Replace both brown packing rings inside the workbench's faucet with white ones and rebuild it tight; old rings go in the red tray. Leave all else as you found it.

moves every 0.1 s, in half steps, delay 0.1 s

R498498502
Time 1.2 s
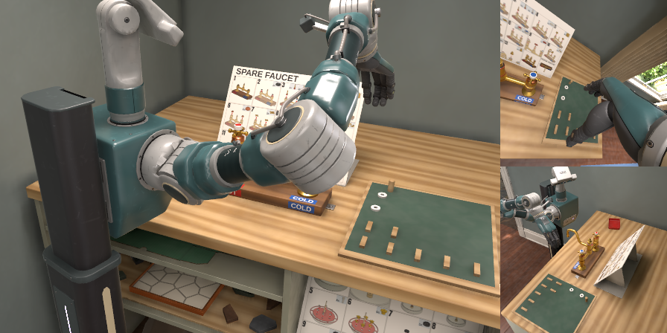C527 R557586481501600501562499579096t515488623i521606624m504606625r487607622l472604602e518569389

R498496502
R498488500e502494498
R496478500e502484496
R496468500e502472496
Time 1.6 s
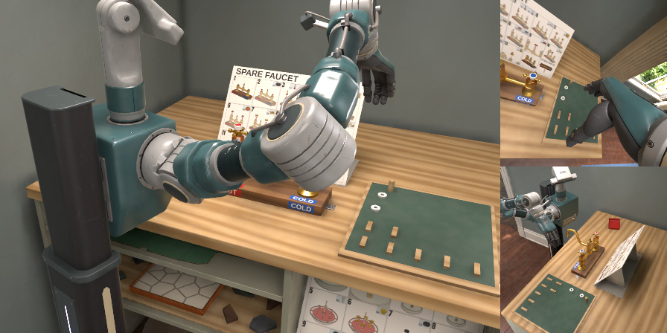C527 R557584481501600501562499579096t515488623i521606624m504606625r487607622l472604602e518567389

R496460502e502464498
R498450502e500458500
R498444502e500456502
R498450500e500460500
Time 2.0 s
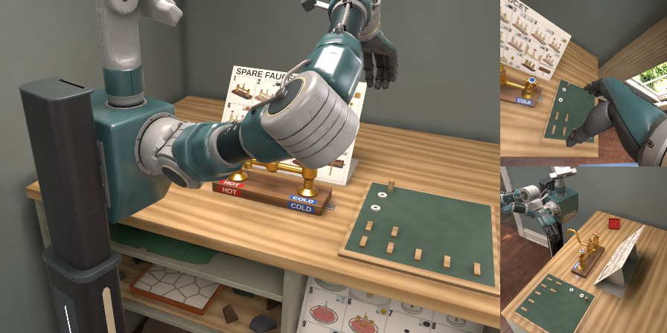C527 R557573481501600501562499579096t515488623i521606624m504606625r487607622l472604602e518557390

R496456500e502464498
R496458500e502464498
R498460502e502464498
R498458502e502464498
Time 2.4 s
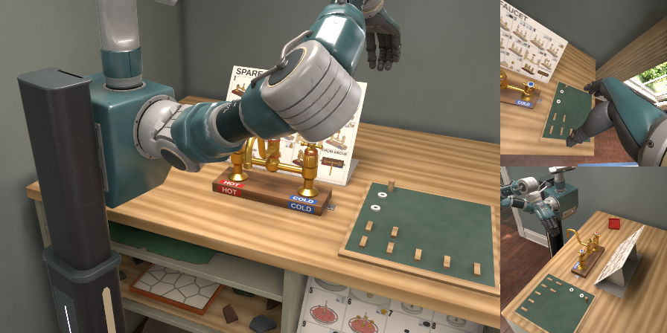C527 R557564481501600501562499579096t515488623i521606624m504606625r487607622l472604602e518548390

R498460502e502464498
R496460500e502466496
R496460500e502464496
R498454502e502460498
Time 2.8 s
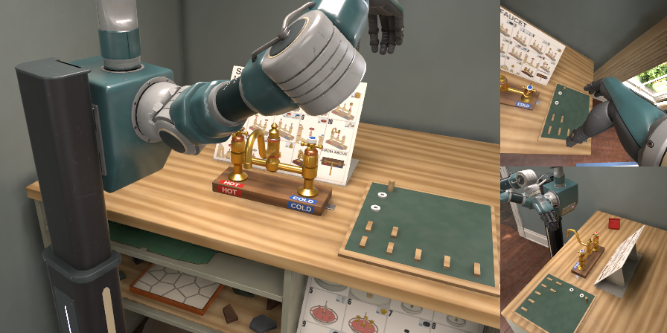C527 R557557481501600501562499579096t515488623i521606624m504606625r487607622l472604602e518542390

R498456502e502460498
R496454502e502460498
R496454500e502460498
R498454500e502460498
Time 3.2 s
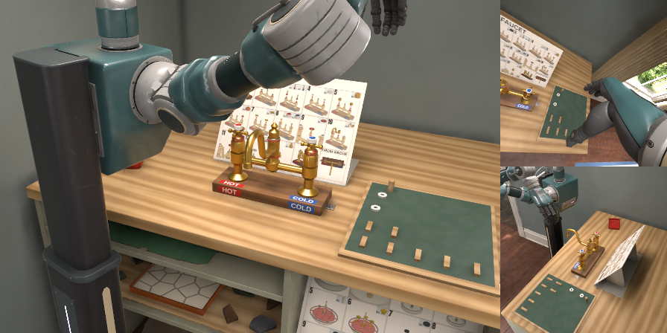C527 R557546481501600501562499579096t515488623i521606624m504606625r487607622l472604602e518530390

R498456500e502462498
R496456502e502462498
R496458502e502462498
R496462502e502464496
